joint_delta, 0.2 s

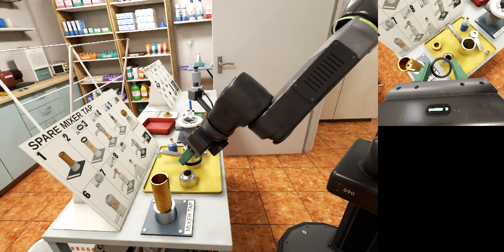R joints 23 39 93 -55 39 -82, 535 -365 1013, 11 -61 -79, -98 -18 0, 54. Torso joints 478. Camera 793 -28 1308, -55 -71 -45, -77 64 -8

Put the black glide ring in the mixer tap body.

R479537408551523417490
